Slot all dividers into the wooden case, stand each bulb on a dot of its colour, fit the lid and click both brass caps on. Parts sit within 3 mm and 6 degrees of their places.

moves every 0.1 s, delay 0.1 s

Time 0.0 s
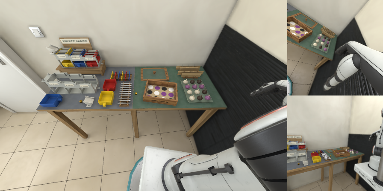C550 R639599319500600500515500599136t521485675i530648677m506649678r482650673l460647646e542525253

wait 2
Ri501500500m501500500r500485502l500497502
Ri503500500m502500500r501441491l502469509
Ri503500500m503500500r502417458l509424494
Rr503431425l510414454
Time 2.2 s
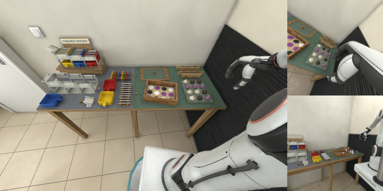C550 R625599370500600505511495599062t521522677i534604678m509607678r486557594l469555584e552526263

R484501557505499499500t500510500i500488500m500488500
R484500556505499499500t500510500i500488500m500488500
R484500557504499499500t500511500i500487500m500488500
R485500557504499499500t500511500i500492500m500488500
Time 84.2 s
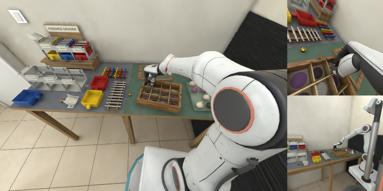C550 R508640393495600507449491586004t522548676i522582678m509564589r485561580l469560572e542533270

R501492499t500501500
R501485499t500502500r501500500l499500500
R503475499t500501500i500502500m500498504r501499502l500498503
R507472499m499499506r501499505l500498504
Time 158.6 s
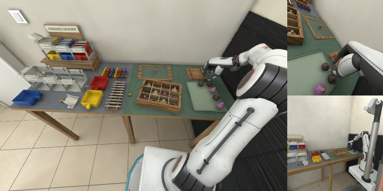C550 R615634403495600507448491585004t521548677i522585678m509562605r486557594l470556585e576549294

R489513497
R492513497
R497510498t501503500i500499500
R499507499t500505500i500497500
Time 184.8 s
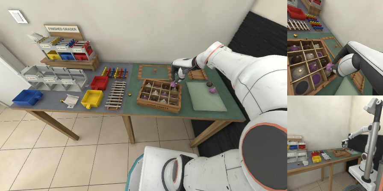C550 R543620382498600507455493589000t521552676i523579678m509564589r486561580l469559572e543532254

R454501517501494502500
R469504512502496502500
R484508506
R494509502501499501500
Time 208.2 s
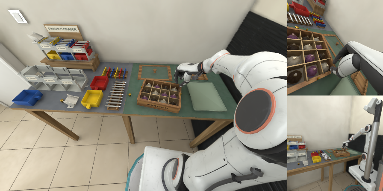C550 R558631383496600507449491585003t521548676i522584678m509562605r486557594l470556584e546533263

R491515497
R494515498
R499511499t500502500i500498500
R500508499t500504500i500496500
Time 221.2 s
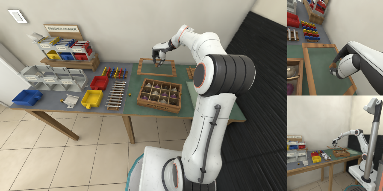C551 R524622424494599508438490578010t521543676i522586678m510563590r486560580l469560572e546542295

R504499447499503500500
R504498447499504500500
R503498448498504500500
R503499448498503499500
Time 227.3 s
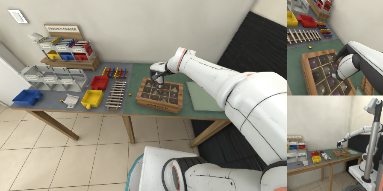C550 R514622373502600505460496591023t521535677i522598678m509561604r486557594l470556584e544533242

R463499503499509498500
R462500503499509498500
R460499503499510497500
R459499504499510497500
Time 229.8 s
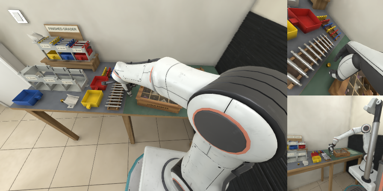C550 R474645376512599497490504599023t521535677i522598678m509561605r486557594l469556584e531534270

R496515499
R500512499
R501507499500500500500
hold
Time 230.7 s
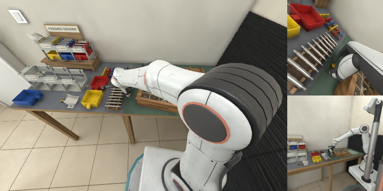C550 R473650376512599499490503599019t522539677i521596678m509561605r486557594l469556584e529535272

Rt500504500i500493500
Ri500493499
Rt500504500i501492499
Rt500504500i501493499
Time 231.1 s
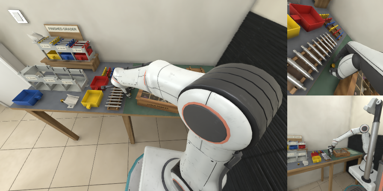C550 R473650376512599499490503599012t522543677i522590678m509561605r486557594l469556584e529535272

hold
Rt500504500i501495500l501500500
Rt499504500i500496500
Rt500501499i500498499
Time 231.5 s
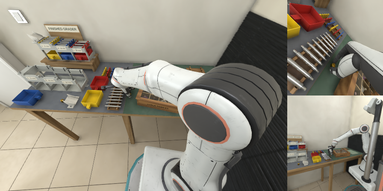C550 R473650376513599499490503599006t522547677i522586678m509562605r486557594l470556584e529535272

Rt501506498i501494498m500500498r500500498l500500498
Rt502511496i502489496m500499495r500500496l501500496
Rt501513496i502488496r500500496
Ri502487496m500500495r500500496l501501496
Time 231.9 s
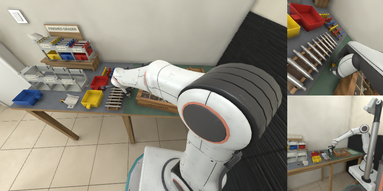C550 R473650376513599498490503599003t522548676i523584678m509561602r486557591l470556582e529535272

Rm500500495r500500496l501501496
Rr500501496
Rm500500496r500501496l500501497
R501500499m500500496r500501496l500501497
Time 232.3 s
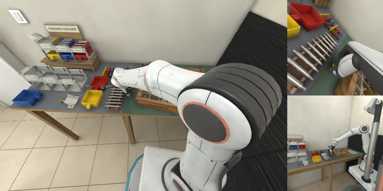C550 R473650376513599498490503599003t521548676i523584678m509561597r486557586l470557577e529535272

R501494499
R501486499m500500496r500501496l500501497
R501472499
R501460499t502512497m500501497r500502498l500501498
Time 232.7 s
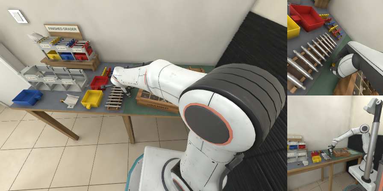C550 R473647375513599498490503599003t521548676i523584678m509562592r486558581l469558573e531534270

R501449500
R502447499m500502498r499502499
R508456498
R518471497
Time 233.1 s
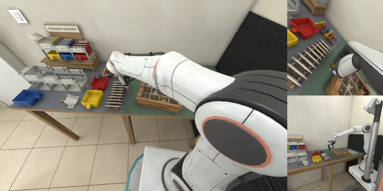C550 R473626375512599499490503599004t522548676i523584678m509563590r486560580l469559572e536533264

R534486496499501500500
R549495493500502500500
R560499491500502500500t501511497i501489497r500501499
R566499490500502499500t501512497i501488496
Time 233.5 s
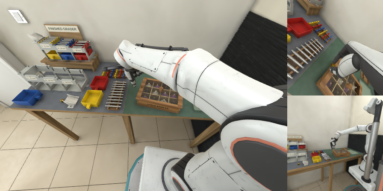C550 R490621373512599498492503600004t522548676i523584678m509564589r486560580l469559572e543532254

R569499490500502499500t502512497
R568500491500502499500
R569500491500502499500
R567499490500502499500
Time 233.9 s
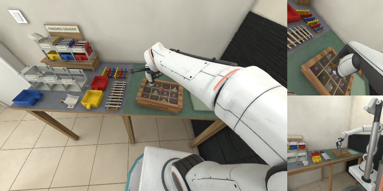C550 R519621370511599498494503600005t522548676i522584678m509564589r486561579l469559572e546533240

R568499490
R565500491499502498500
R559500492499502498500
R550501493
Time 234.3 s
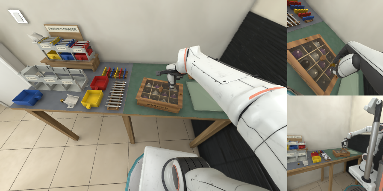C550 R547621366511599498497503600005t522548676i522584678m509564589r486561579l469559572e541534233

R534506495500501499500
R520513497
R508516499500501498500
R502515499
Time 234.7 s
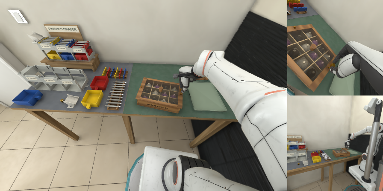C550 R560625364511599498498503600005t522548676i522584678m509564589r486561579l469559572e539534235

R500508500
Rt501508498i501492498
Rt501504499i501496499
Rm500500501r500500501l500500501
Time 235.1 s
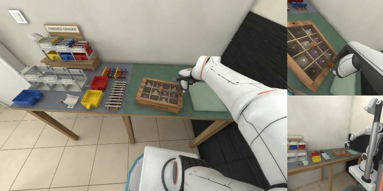C550 R560628364512599498498503600005t522548676i522584678m509564589r486561579l469559572e539534235

hold
Rt500505499m500500502
R500500500
R500501500
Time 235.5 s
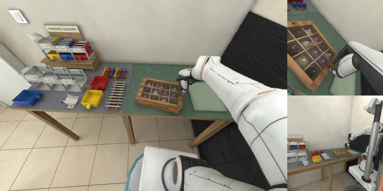C550 R560628364513599498498503600005t522547677i523585678m509564591r486561580l469559573e539534235

hold
hold
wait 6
R501502500
R501504499
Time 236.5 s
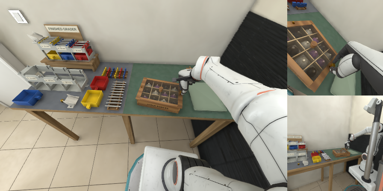C550 R560628365513599498498503600005t522547677i523585678m509564591r486561580l469559573e539534236

R501505499
R500503500
R500503500
R500503500
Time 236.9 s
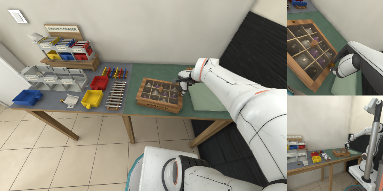C550 R560630364513599498498503600005t522547677i523585678m509564591r486561580l469559573e539534236

R501504500
R501504499
R500503499
R500501500
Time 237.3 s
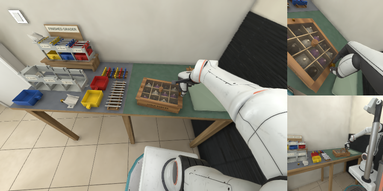C550 R560632364512599498498503600005t522547677i523584678m509564591r486561580l469559573e539534237

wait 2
Rt501503499i500498499
Rt500501500i500501500
Rt500499500
Rt500498500i500502500
Rt500498500i500502500
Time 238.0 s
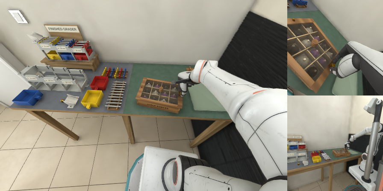C550 R560632364513599498498503600008t522546677i523586678m509564591r486561580l469559573e539534237

Rt500497500i499503500
Rt500492500i499508500m500500503r500499502l501498503
Rt500491500i499510500m500498509r500495505l500498504
Rr500498508l501496505
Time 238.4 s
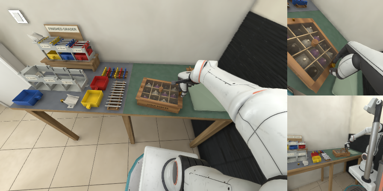C550 R560632364513599498498503600019t521538677i522594678m509563595r486558583l469557575e539534237

Rm499501505l501498507
Rm499500503r500499505
Rm500500503r500500503l501501504
R500497499m500500503r500500503l501500503
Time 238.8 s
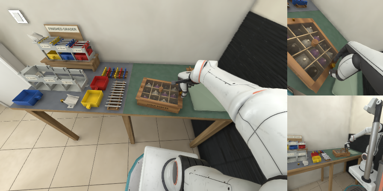C550 R560632364513599498498503600023t521535677i522598678m509562601r486557590l470555582e539534237

R501493499m500500503r500500503
R502490500500500503500m500500503
R503489499499500507500
R503491499499500509500
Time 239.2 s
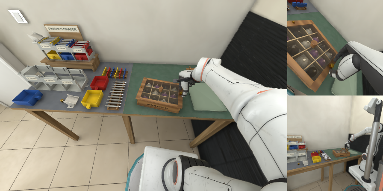C550 R561629364508600497498503600023t521535677i522598678m509562605r486557593l470555584e538534237

R503493500499500508500
R502496500499500505500
hold
hold
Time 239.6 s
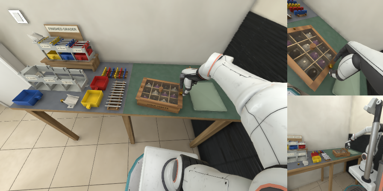C550 R561626364500600496498504600023t521535677i522598678m509562605r486557593l470555584e538533238

hold
Rt500505500i500495500
hold
Rt500505500
Rt500505500i500495500
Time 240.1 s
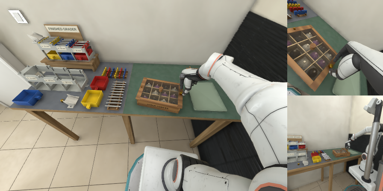C550 R561627364500600496498504600016t522540677i522593678m509562605r486557593l470555584e538533238

Rt500504500
Rt500504500i500495500
Rt500504500i500495500
Rt500504500i500495500
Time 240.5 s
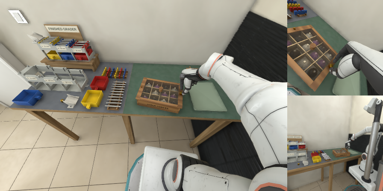C550 R561627364500600496498504600009t522545677i522588678m509562605r486557593l470555584e538533238

Rt499505500i500495500
Rt499505500i500495500
Rt500505500i501494500
Rt500505500i501494500
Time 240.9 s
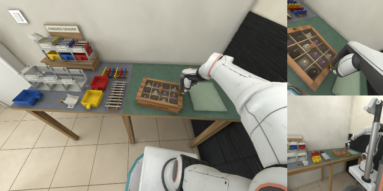C550 R561627364500600496498504600000t521551677i523581678m509562605r486557593l470555584e538533238

Rt500505500i501494500
Rt500505500i500494500
Rt500505500
Rt500503499i500495499
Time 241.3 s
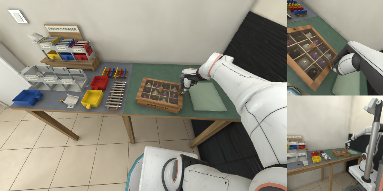C550 R561627364500600496498504600000t521556677i523575679m509562605r486557593l470555584e538533238

R500501500t501511496i502488496m500500497r500501498l500501498
R500503500t500505499i501495499m500499495r500500496l501500496
R500505499t500505499r500500496l501500496
R501506499m500500496r500501496l500501497
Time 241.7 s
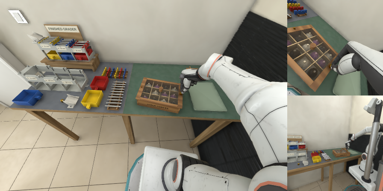C550 R561628364500600496498504600000t521557677i524574679m509561601r486557590l470555581e538533239

R501505500t500504499i500497499r499501498
Rm500501500r499501500
R500504499500500500500t501511496i502491496m500500501
Rt502520493i503482493m500500499r500501499l501500499
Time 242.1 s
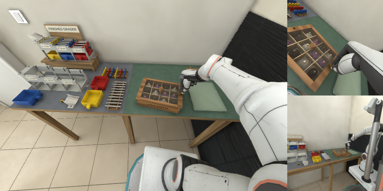C550 R561628364500600497498503600000t521557677i524574678m509562600r486558588l469557580e538533239

Rt503528489i505472488m500500496r500501496l501501497
R500505499t502522492i504477491
R500507499t502517494i503482494m500500496r500501496l500501497
R500508498t502512496i502488496r500501498l500500499
